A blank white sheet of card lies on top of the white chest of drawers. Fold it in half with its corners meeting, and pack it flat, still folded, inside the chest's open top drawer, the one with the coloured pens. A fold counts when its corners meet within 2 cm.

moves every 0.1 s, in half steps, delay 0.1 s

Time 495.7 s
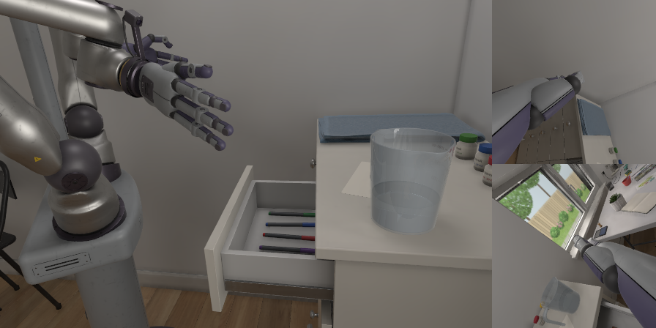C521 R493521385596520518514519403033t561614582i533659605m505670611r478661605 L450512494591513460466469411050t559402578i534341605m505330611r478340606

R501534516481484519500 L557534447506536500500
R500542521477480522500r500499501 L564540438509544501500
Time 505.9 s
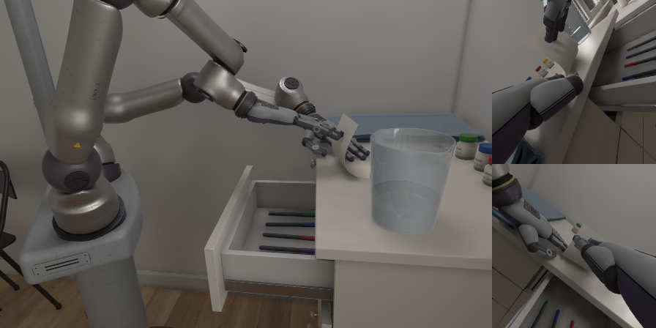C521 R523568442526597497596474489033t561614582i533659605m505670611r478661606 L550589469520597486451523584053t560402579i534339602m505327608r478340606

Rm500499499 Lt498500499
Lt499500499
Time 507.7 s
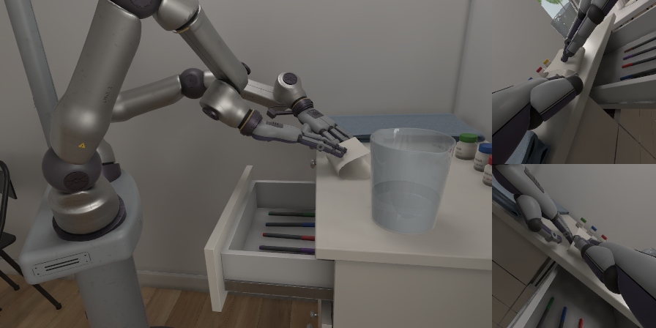C521 R526580442526596497596473489034t561614582i533659605m506671609r478661606 L548584475520597487452521585050t559401579i533341605m505329610r478340606

R511536501m500498503 L493494517t502500501
R510536499m500498502 L504498499
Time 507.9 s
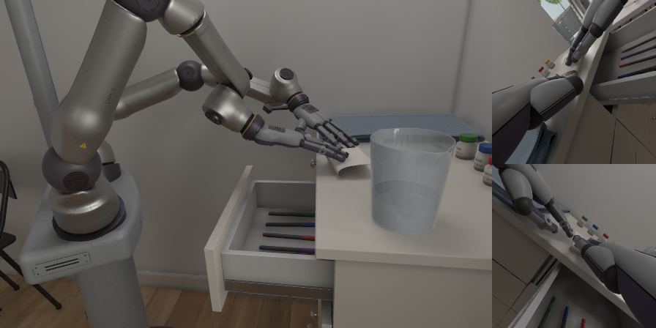C521 R527584442526596497596474489033t561614582i533659605m506670611r478661605 L546583478519597487452521585050t559401579i533341605m506330611r478340606

R506528498m500499500 L514502483502500499500t499500500
R502518499501502502500 L523502474501500497500
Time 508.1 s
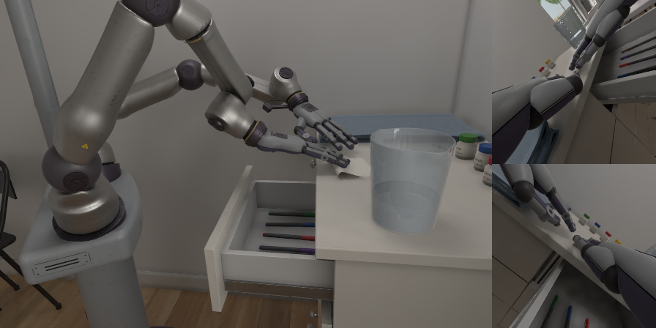C521 R528587442527596497596473489033t561614582i534659605m505670611r478661605 L547583477519597487452521585050t561401579i533341605m505330611r478340606

R502512499r500498502 L523508472
R500508500m500499502 L515518474
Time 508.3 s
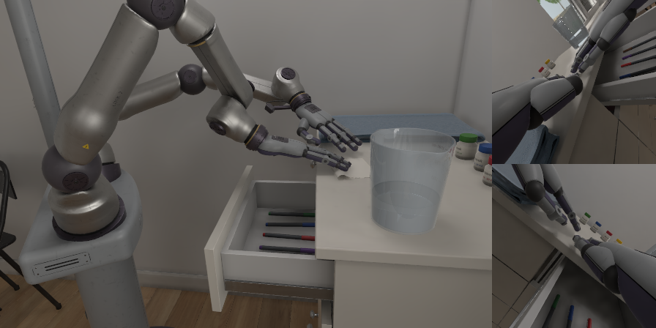C521 R528588442527596497596473488034t561614582i534659604m505671609r478662604 L549583475520597488452521585050t559401579i533341605m505330611r478340606

Ri500499502m500498503 L509522481t501500500
Rr500498503 L504524486t503500501
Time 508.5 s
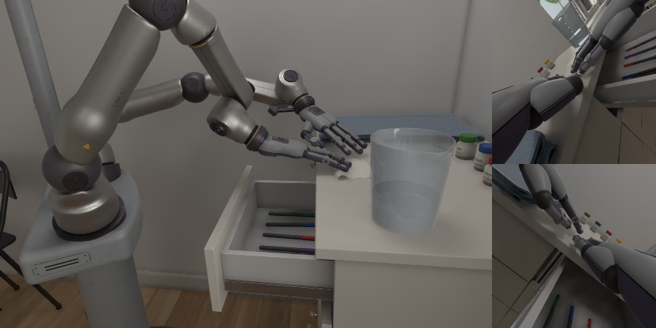C521 R529589442527596497595472488034t561614582i534660604m505671609r478662604 L551586472520597488452521586050t559401579i533341605m506330611r478340606

Rm500498504 L501520491
Rr500497504 L500516494t499500500
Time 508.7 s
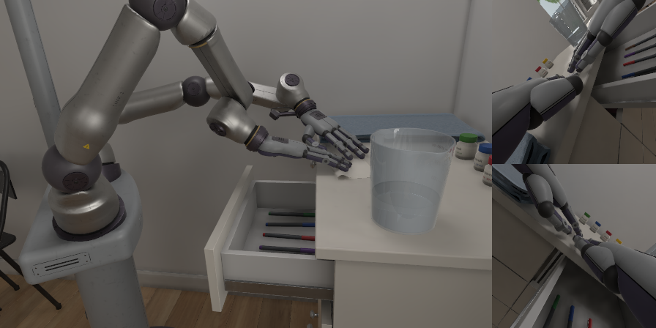C521 R529589442528596497595472488034t561614582i534660604m506671609r478661605 L551588471521597487452521585051t561401579i534340604m505329610r478340606

Ri500498503m500497504 L498514494
hold
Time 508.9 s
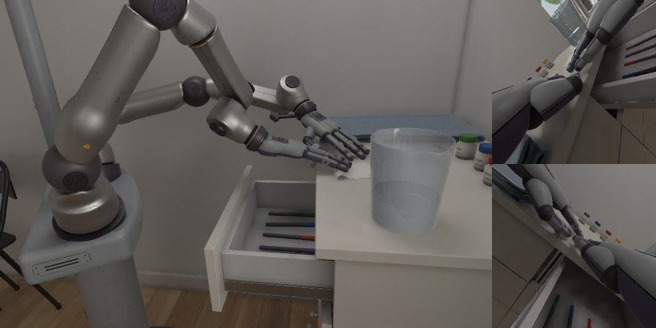C521 R529588442528596497595472488034t561614582i534660604m506671610r478661605 L551588470521597486452523585051t560401579i534340603m506328609r478340606

Rm500498502
Ri500498502m500497503 Lt501500500
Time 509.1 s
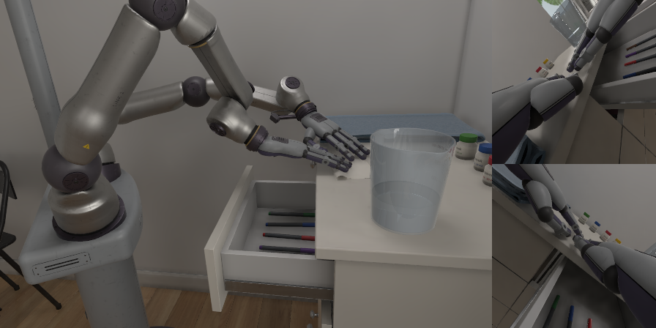C521 R529588442528596496595472488034t561614582i534660605m506671610r478661606 L552588470521597486453523585051t559401579i534340603m506328609r478340606

Ri500497502 Lt503500500
R496498499m500497504 Lt502500500
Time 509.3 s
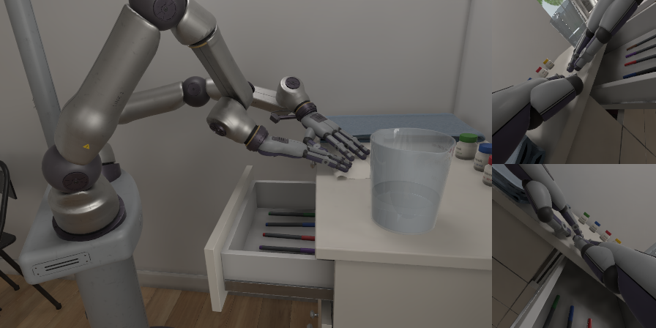C521 R529588442528596496595472488034t561614582i534660605m506671610r478661606 L552588470522597486453523585051t560401579i534340603m506328609r478340606

R492484496 Lt499501499
R485466486500498500500m500497503
